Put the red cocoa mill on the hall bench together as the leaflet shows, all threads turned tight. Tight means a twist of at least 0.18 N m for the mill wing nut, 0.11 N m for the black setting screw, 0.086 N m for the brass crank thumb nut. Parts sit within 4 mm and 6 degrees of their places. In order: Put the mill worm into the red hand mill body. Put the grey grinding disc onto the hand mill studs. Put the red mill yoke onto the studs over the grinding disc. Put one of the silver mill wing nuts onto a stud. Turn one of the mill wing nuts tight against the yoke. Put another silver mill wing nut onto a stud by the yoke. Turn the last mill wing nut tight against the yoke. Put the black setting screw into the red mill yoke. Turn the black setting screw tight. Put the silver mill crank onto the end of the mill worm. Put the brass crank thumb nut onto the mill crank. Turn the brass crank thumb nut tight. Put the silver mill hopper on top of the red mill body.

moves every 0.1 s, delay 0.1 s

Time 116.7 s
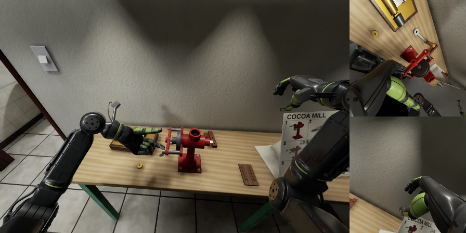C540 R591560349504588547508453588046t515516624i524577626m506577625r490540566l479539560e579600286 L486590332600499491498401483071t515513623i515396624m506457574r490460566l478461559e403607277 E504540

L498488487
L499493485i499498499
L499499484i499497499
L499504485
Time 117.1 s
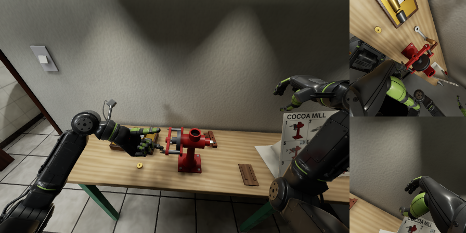C540 R591560349504588547508453588046t515516624i524577626m506577625r490540566l479539560e579600286 L485586327600499491498402483071t515513623i516396624m506457574r490460566l478461559e401606277 E504540

L499509487
L499512491i498497498
L499514495
L499517497i498496498
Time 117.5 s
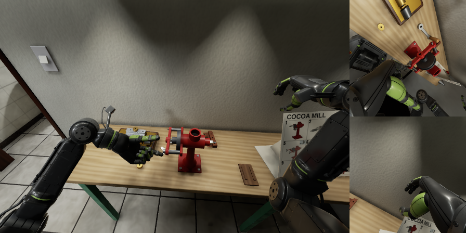C540 R591560349504588547508453588046t515516624i524577626m506577625r490540566l479539560e579600286 L485590323600499491497402483071t515513623i516397625m506457574r490460566l478461559e399608272 E504540

L500518505i498493497
L502517518i499493497
L503506525i501494498
L503489524i501497499
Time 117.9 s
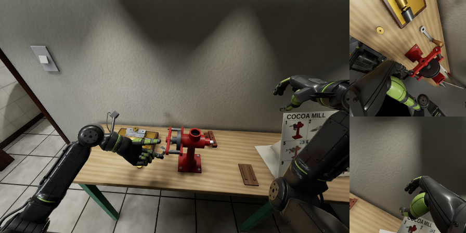C540 R591560349504588547508453588046t515516624i524577626m506577625r490540566l479539560e579600286 L485597330600499490497401483072t515513623i514395624m506457574r490460566l478461559e402610272 E504540

L502478515i501499500
L500477501i501502501
L499480492
L498483489
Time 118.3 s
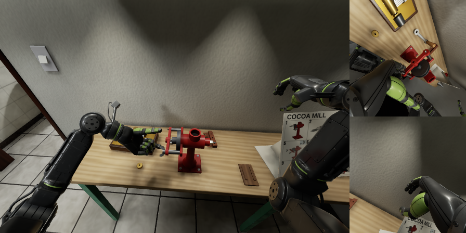C540 R591560349504588547508453588046t515516624i524577626m506577625r490540566l479539560e579600286 L486590332600499490498401483073t515513623i515393623m506457574r490460566l478461559e403607277 E504540

L499488487
L499493486e499502495
L499499485i499503501
L499504485
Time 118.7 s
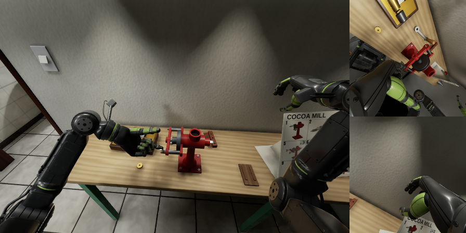C540 R591560349504588547508453588046t515516624i524577626m506577625r490540566l479539560e579600286 L485586327600499491498402483073t515513623i517393624m506457574r490460566l478461559e401607276 E504540

L499506487i497503501
hold
Li497499499
L500500500i498497499
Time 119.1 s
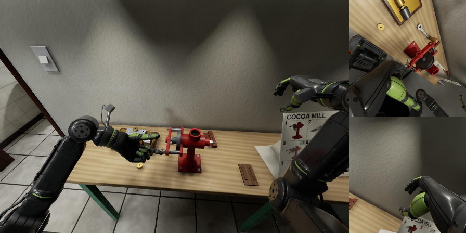C540 R591560349504588547508453588046t515516624i524577626m506577625r490540566l479539560e579600286 L485588324600499491498402483071t515513623i515398625m506457574r490460566l478461559e400608273 E504540

hold
Li500495498
Li501495498
L500500499i501494498
L500505497i501493498
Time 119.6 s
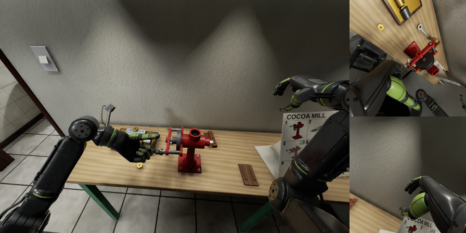C540 R591560349504588547508453588046t515516624i524577626m506577625r490540566l479539560e579600286 L485588324600499490498401483070t515513623i514398625m506457574r490460566l478461559e400608273 E504540

L500511496i501492497
L500516496
L500518499i501494498
L501517510
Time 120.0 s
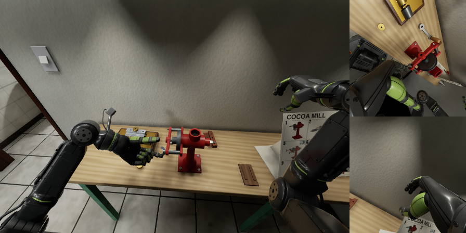C540 R591560349504588547508453588046t515516624i524577626m506577625r490540566l479539560e579600286 L485593323600499490498401483073t515513623i515393623m506457574r490460566l478461559e400610269 E504540

L502512522i501500500
L502498525i499504501
L502482521i499504501
L501477508i499502501
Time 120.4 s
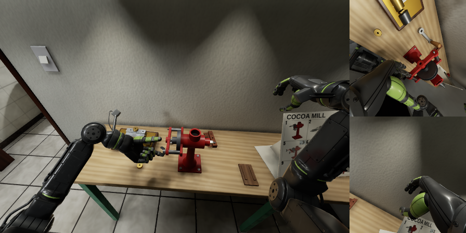C540 R591560349504588547508453588046t515516624i524577626m506577625r490540566l479539560e579600286 L486596332600499490497401483073t515513623i516393623m506457574r490460566l478461559e403608276 E504540

L500479495
L499482490
L498485489
L498491487i500502501
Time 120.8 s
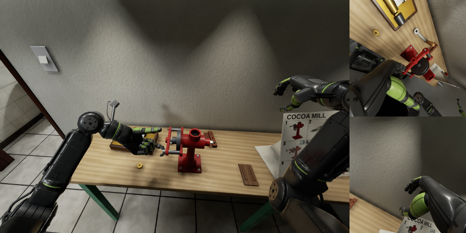C540 R591560349504588547508453588046t515516624i524577626m506577625r490540566l479539560e579600286 L486588331600499491498401483073t515513623i515392623m506457574r490460566l478461559e402606278 E504540

L499496484i499503501
L499501484500500500500
L499506485i497503501
L499511489
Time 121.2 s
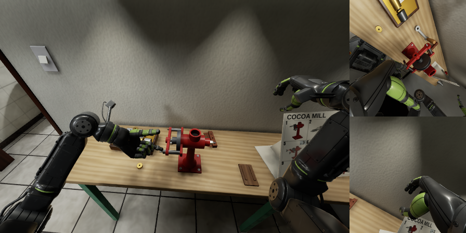C540 R591560349504588547508453588046t515516624i524577626m506577625r490540566l479539560e579600286 L485586326600499491498402482072t515513623i517395624m506457574r490460566l478461559e400606275 E504540

L500514493i497499499e501508488
L500516496e502508489
L500518500i498496498e502507491
L501517511i499493498
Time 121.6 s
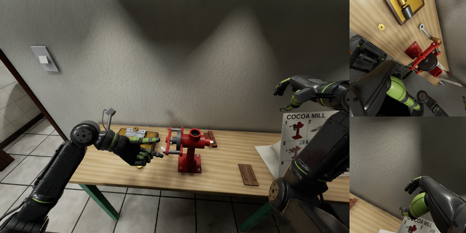C540 R591560349504588547508453588046t515516624i524577626m506577625r490540566l479539560e579600286 L485593323600499491498402483069t515513623i514401626m506457574r490460566l478461559e400610269 E504540

L502513522i501492497
L502498526i502492498
L502482522i502497499
L501477508i501500501
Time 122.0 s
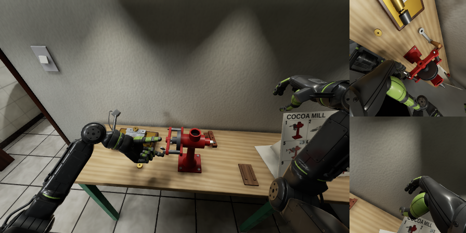C540 R591560349504588547508453588046t515516624i524577626m506577625r490540566l479539560e579600286 L485597331600499491497401483073t515512623i514393623m506457574r490460566l478461559e403610273 E504540

L500479495i501502501
L499482489
L498485488
L498491487
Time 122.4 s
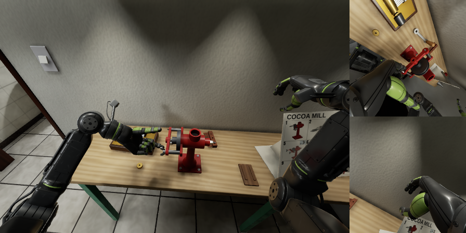C540 R591560349504588547508453588046t515516624i524577626m506577625r490540566l479539560e579600286 L486588331600499491498402483072t515513623i515395624m506457574r490460566l478461559e403607278 E504540

L499496485
L499501485
L499506486i497499499
L499511489
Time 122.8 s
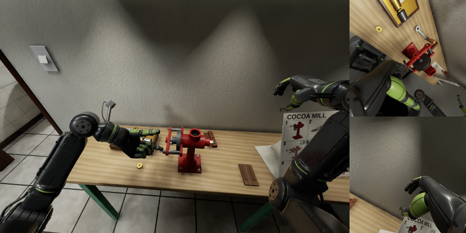C540 R591560349504588547508453588046t515516624i524577626m506577625r490540566l479539560e579600286 L485586326600499491498402483071t515513623i517396624m506457574r490460566l478461559e400607275 E504540

L500514492i497496498
L500516496i498493497
L500518500i498492497
L501517511i499491497
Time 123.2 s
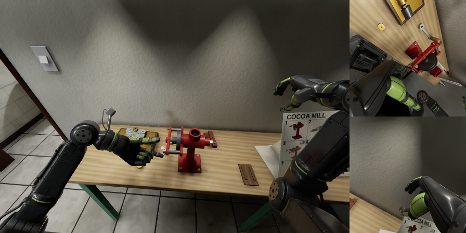C540 R591560349504588547508453588046t515516624i524577626m506577625r490540566l479539560e579600286 L485592323600499491498402483069t515513623i514400625m506457574r490460566l478461559e399609270 E504540

L502513522i501493497
L502498525i502499500e513498519
L502482521i502502501
L501476508
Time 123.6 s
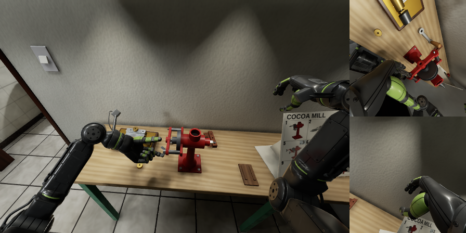C540 R591560349504588547508453588046t515516624i524577626m506577625r490540566l479539560e579600286 L485597331600499490497401483074t515513623i514391622m506457574r490460566l478461559e403610273 E504540

L500479495
L499483490
L499487489
L499491488i498504501
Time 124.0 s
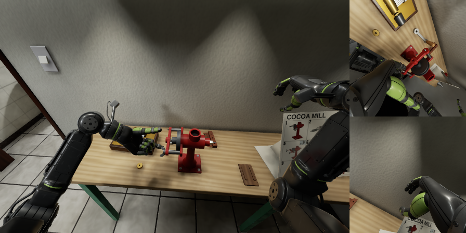C540 R591560349504588547508453588046t515516624i524577626m506577625r490540566l479539560e579600286 L486589331600500491498401483074t515513623i517391622m506457574r490460566l478461559e403607277 E504540

L498494486i497506502
L498498485i497507502
L499501485
L499502488i493508502
